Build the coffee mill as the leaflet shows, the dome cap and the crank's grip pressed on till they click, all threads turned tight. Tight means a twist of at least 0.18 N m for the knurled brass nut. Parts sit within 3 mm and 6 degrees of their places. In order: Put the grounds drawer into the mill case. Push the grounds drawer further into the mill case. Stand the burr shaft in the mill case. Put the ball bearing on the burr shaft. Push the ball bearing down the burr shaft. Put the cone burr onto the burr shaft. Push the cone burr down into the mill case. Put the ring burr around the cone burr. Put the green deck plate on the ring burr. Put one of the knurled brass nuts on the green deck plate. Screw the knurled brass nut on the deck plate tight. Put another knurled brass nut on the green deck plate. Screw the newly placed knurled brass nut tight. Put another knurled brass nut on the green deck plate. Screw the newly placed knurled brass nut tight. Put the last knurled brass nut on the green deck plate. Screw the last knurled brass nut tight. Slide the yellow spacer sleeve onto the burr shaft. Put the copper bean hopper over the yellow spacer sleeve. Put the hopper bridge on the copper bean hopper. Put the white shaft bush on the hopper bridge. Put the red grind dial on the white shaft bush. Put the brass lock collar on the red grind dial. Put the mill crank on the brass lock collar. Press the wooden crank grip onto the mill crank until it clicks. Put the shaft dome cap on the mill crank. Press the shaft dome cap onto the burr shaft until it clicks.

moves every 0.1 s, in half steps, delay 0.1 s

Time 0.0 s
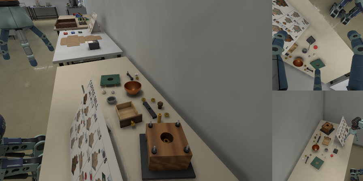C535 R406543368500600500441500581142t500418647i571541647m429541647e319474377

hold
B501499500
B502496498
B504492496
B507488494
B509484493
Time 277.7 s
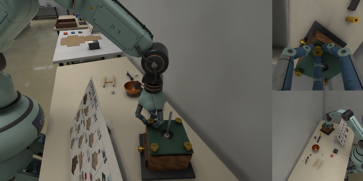C535 R512599341499600500600501501019t500483646i515509646m485509646e440488353

R499498502500610500500
R499498502500610500500
R499498502499612498500
R501498502499612498500
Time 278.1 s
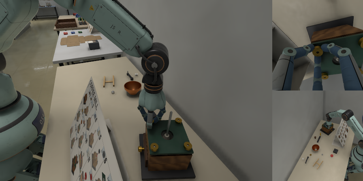C535 R512599341499600500576501435019t500483646i515509646m485509646e441488353

R501498502500612500500
R501498502500610500500
R501498502500612500500
R501498502499612498500
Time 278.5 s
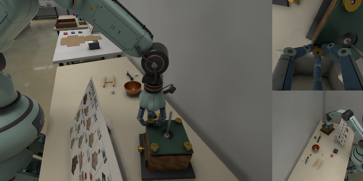C535 R512599341499600500491500400019t500483646i515509646m485509646e440488353

R501498502499612498500
R501498502500612500500
R502498499500610500500t500505498i493495497m506495497
R502498499500612500500t500501500i499500500m500500501
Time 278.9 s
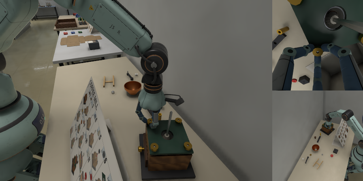C535 R512599341499600500421499439019t500483646i515509646m485509646e440488353

R500498500500560500500t500498500i502501500m498501500
R500498500500474500500t500496500i503502500m497502500
R500500500500412500500m497501499
R501500502500392500500
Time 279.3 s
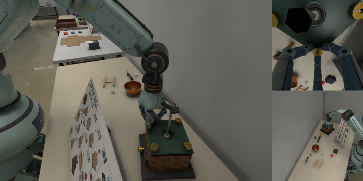C535 R512599341499600500404499471024t500480646i517510647m483510647e440488353

R501500502500390500500t500499500i502501500
R500500500500388500500t500499500
R498500499500390500500t500499500m499500500
R498500499500390500500t500499500
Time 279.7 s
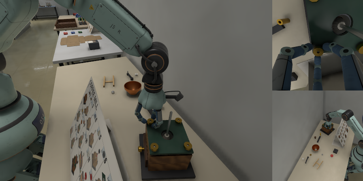C535 R512599341500600500456499410029t500478646i520512647m481511646e440488353

R500500500500388500500
R500500500501390502500
R500500500501390502500
R500500500500390500500
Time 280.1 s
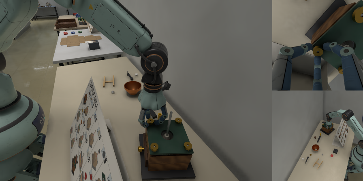C535 R512599341499600500537500407030t500477646i520512647m480511646e440488353

R500500500500390500500
R500500500500390500500
R500500500500388500500
R500500500500390500500
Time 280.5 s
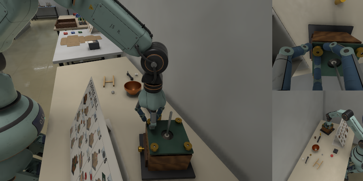C535 R512599341500600500594500466030t500477646i520512647m480511646e440488353

R500500500501390502500
R499500498501388502500
R499500498500388500500
R500500500500390500500
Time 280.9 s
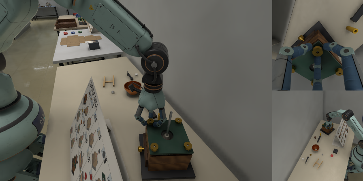C535 R512599341499600500589501546030t500477646i520512647m480511646e440488352

R501500502500388500500
R502500499500390500500
R502500499500392500500
R500500500500392500500
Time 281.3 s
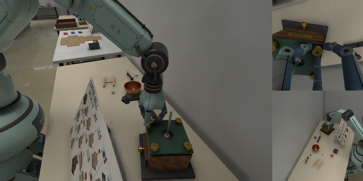C535 R512599341499600500524500597030t500477646i520512647m480511646e440488352

R500500500500388500500
R500500500500388500500
R500500500500388500500t500505500i495497499m504498500
R501500502500388500500
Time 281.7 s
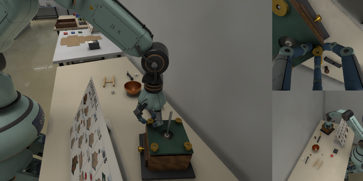C535 R512599341499600500446500584030t500477646i520512647m480511646e440488352

R501500502500414500500t500505500i495497500
R500500500500458500500t500505500i499499500m504498500
R500500500500488500500t500499500i501500500m504498500
Rt500502499i499498499m501500500
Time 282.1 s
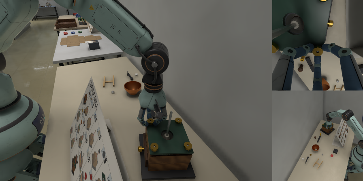C535 R512599341499600500408499539022t500481647i516511647m484509647e440488353

Rt500506497i493495497m505497497
R499500498500526500500t500510496i488492495m509495495
R499500498500568500500i489493495
R500500500499596498500
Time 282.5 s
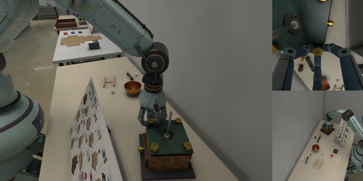C535 R512599341499600500411499545020t500482647i516510646m485509646e440488353

R500500500499608498500m509494495
R500500500500610500500t500510496i488493494m510493494
R499500498500608500500t500511495i487492493m511492493
R499500498500608500500
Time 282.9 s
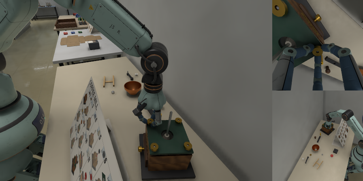C535 R512599341500600500457500590019t500482647i515510647m485509646e440488353

R498500501500606500500i487491493
R498500501500608500500m511491494
R498498501500606500500t500511495
R498498501500608500500
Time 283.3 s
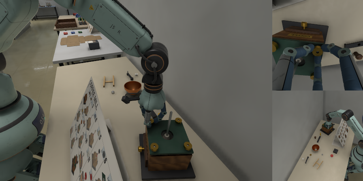C535 R512599341500600499546501589019t500483646i515510646m485509646e440488353

R498500501500608500500
R498500501500608500500
R498498501500608500500
R498498501500608500500
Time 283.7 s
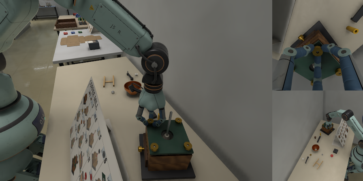C535 R512599341499600500596501528019t500483646i515510646m485509646e440488353

R498498501499608498500
R498498501499606498500
R501498502500610500500
R501500502500600500500
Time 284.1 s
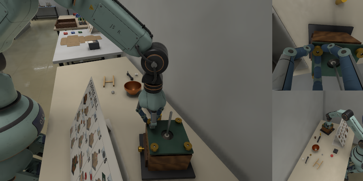C535 R512599341500600499586500449019t500483646i515510646m485509646e440488353

R501498502500588500500
R501498502499580498500
R501500502499578498500m511489493
R501498502500578500500
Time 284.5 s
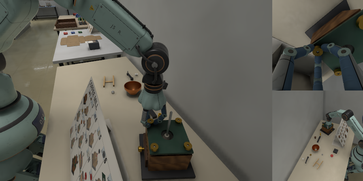C535 R512599341499600499534500406019t500483646i515509646m486510646e440488353

R501498502502578499500i485494493m510487493
R501498502500560500500
R502498499500528500500i483498492
hold
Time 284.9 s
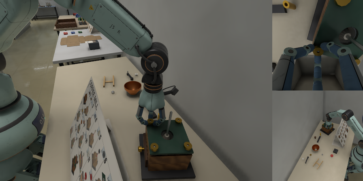C535 R512599341499600500482500402019t500483646i518506647m486509646e440488353

R500500500499502498500i482500492
hold
hold
R499500498500532500500t500513493i478498490m515485489
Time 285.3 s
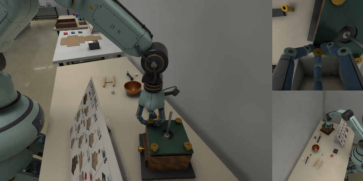C535 R512599341500600500479500402019t500483646i517506646m485509646e440488353

R499500498500564500500t500514493i477498489m516485489
R500500500500578500500i477499489m516484488
R500498500500578500500i477500490m515483489
R498498501500576500500i476502490m514481489
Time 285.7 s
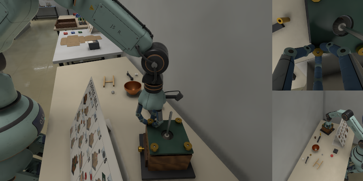C535 R512599341500600500444500417018t500484646i516505646m486511646e440488353

R498500501500572500500i475504490m513479489
R498500501500546500500m512477488
hold
Rt501513494i475506490m511475488
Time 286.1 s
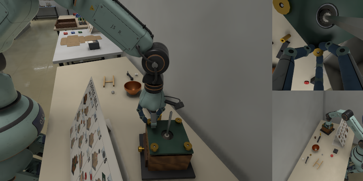C535 R512599341499600500412499452018t500484646i517502646m488514646e441488353

R498498501500502500500
Rt501510495i482502492m511483491
Rt500504498i494501498m503494498
Rt500499500i501501500m499500500
R498500501t500497500i502503500m497501500
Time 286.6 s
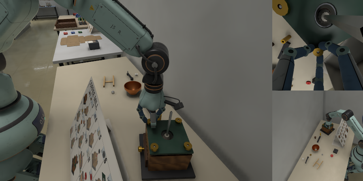C535 R512599341499600500412499453020t500483646i518501646m488515646e441488353

Rt500495500i503504500m495502500
Rt500491500i507508500m490501500
Ri507509500m492499500
Ri502508501m495498501
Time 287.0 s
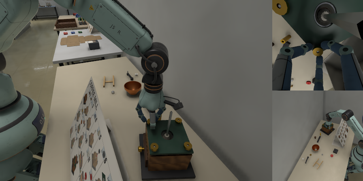C535 R512599341499600500411499454033t500476646i523506646m481516646e440488353

Rt500499500
hold
Ri498501500
Rm499499500
Ri499500500
R500496500
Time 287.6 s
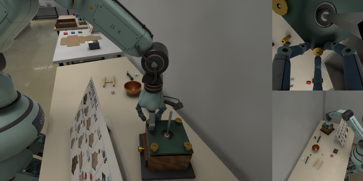C535 R512599341499600500411499454037t500473646i523513647m477514647e440488353

R500484500
R502470501i499499500m502499500
R510456514t500504499i495497498m506497498
R520452532t500501500i499500500m501500500
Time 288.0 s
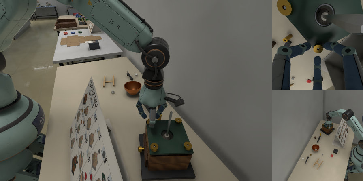C535 R512594341500600500411500454036t500473646i522513647m478513647e439487353

R529472556500502500500i501501500
R536500575i502501501
R540528580
R536548575500502500500
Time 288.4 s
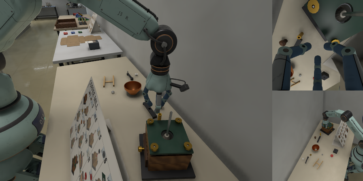C535 R519590355500600500411499454035t500474646i522513646m479513647e441488358

R531564564m499500500
R524570555
R519572543
R515566529
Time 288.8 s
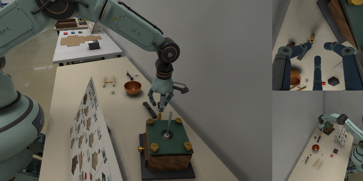C535 R526604368499600499411499455035t500474646i522513647m478513647e448500364

R509550516502502499500
R504534507
R501516502
hold
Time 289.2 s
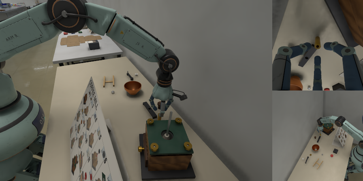C535 R527614371499600500410499456035t500474646i522513647m478513647e452509367

R500500500
hold
R500504500
R500518500
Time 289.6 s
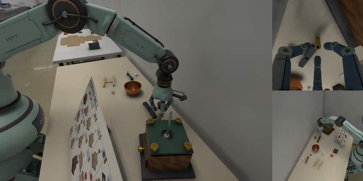C535 R527615371499600500410500456035t500474646i522513647m478513647e452509367

R498534501
R500536500
R500528500t500504500i496497500m505497500
R500516500
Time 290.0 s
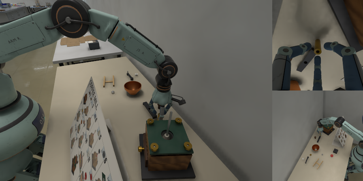C535 R527621371499600500410499456035t500474646i522513647m478513647e453513367

R500508500t500504500i495497500m505497500
Rt500504500i495498500m505497500
Rt500504500i495498500m505497500
Rt500504501i495497500m505497500
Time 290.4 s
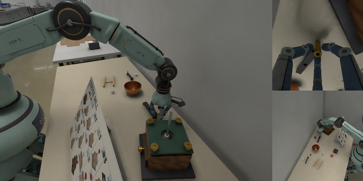C535 R527622371499600500410499456024t500479646i517510647m483510647e453514367

Rt500504501i495497500m505497500
Rt500505500i495497500m505497500
Rt500502499i498499499m502499499
Rt500509495i488493493m512494493
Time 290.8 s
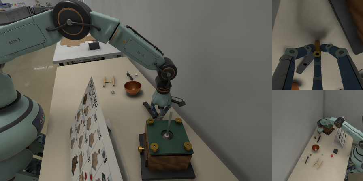C535 R527622371499600500410500456015t500484648i513507648m487507648e453514367

Rt500517491i479488485m521488485
Rt500522488i473485480m527485480
Rt500521488
R500496500i475485481
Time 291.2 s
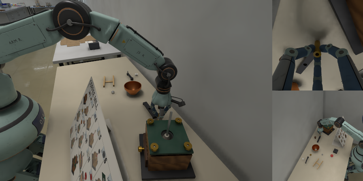C535 R527622371499600500410499456011t500485646i511507646m489506646e453514367

R500478500500498500500
R499454498
R499426490500496500500
R499404482500494500500
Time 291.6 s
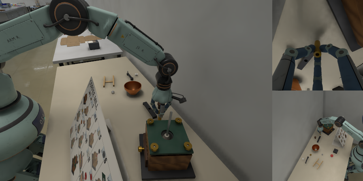C535 R527615371500600500411500455011t500486646i511507646m489506646e452511367

R499396475500492500500
R499394469500492500500
R500398463500490500500
R500400458500490500500
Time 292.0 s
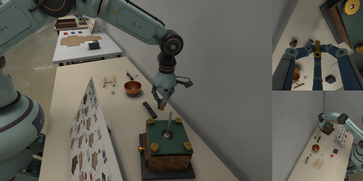C535 R527593365500600500414500449011t500486646i512507646m489507646e447499364

R499402452500490500500
R497406447500490500500
R496410443500490500500
R496412437500490500500
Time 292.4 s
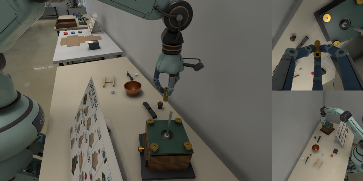C535 R527571354501600501418501443011t500486646i512507646m489507646e442490359

R498422428501490502500
R498430420500490500500
R498456420498492501500
R497476424
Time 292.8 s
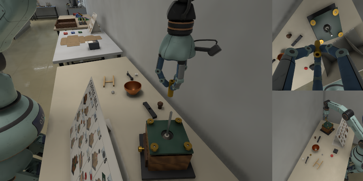C535 R526555338501600501423502437011t500486646i511507646m489506646e440487351

R498504444500498500500
R499518469500498500500
R501516487
hold
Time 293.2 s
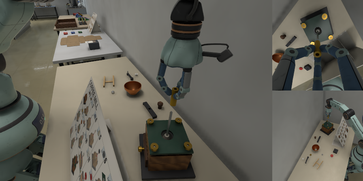C535 R526556327501600501424501435011t500486646i512507646m489507646e440489346

hold
hold
R501516502499500502500
R501532502
R502532501499500502500
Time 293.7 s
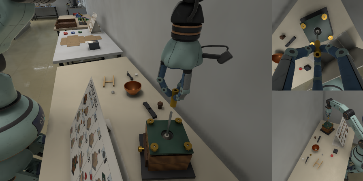C535 R526557328500600500424500435011t500486646i511507646m489507646e441490346

R500524500
R500520500
R500516500
hold
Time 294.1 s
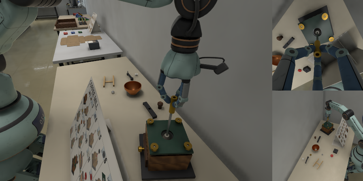C535 R526563328499600500424499435011t500486646i511507646m489507646e442491346

R500502500
hold
hold
R500520500
R500544500
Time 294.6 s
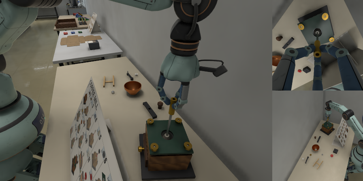C535 R526564328499600500424499435011t500486646i511507646m489507646e442492346

R500560500
R500566500498500501500
R500568500
R500568500
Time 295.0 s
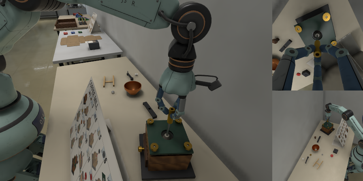C535 R526576328499600499424498435011t500486646i511507646m489507646e444494346

R500560500
R500548500t500519489i474486481
R501530502
R501518502t500515492i480489487m520488486
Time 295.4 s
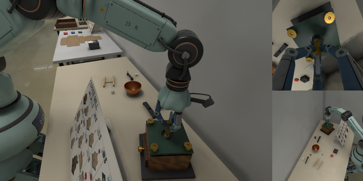C535 R526589328499600499424498435011t500486646i511507646m489506646e446498346

R500510500t500505497i493496496m507496496
Rt500499500i501500500m499501500
Rt500497500i503501500m498502500
Rt500495500i504502500m496502500
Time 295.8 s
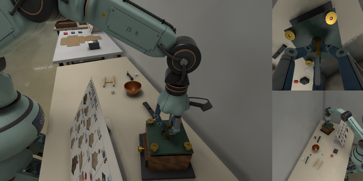C535 R526592328499600499424498435014t500484646i512508647m488507647e447499346

Rt500491500i508504500m492505500
Rt500494500m493504500
Rt500497500i504502500
R500498500t500496500i505503500m494503500
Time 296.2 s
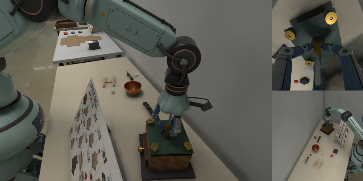C535 R526592328499600499424498435029t500476646i519511647m481511647e447499346

R500480500t500484500i515508500m485508500
R500456500t500473500i524514500m476514500
R500428500t500466500i531518500m470518500
R501408502500498500500t500467500i530518500m470517500
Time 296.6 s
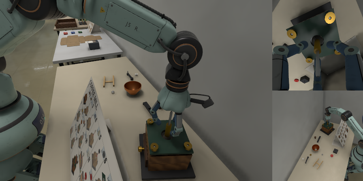C535 R526587328499600499424498435060t500461647i533519647m467519647e446497346

R497410511
R495424526
R489446555502498499500
R480466581m499501499
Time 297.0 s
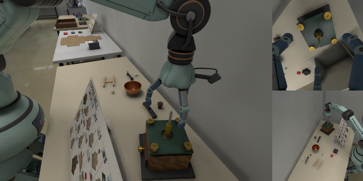C535 R525569331499600499424499435126t500429647i561536647m438535647e442491348

R471482596501498502500
R470496598
R468506599500498500500
R466512597500496500500
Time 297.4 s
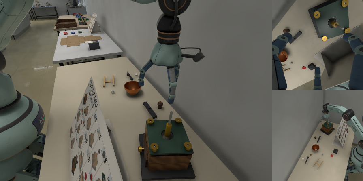C535 R520564350499600499425499433128t500428647i562536647m438536647e436482357

R464518598
R467522595502498499500
R465528595502498499500
R466530593
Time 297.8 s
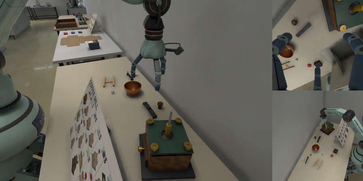C535 R512568371499600499427499432128t500428647i562536647m438536646e431477366

R466532593501496502500
R466536593
R468540590502498499500
R468544590502498499500
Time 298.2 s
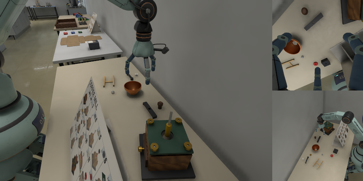C535 R505575392499600499428498430128t500428647i562536647m438536646e428476375

R469546588502498499500
R471552586502498499500
R474556582
R476560582500498500500
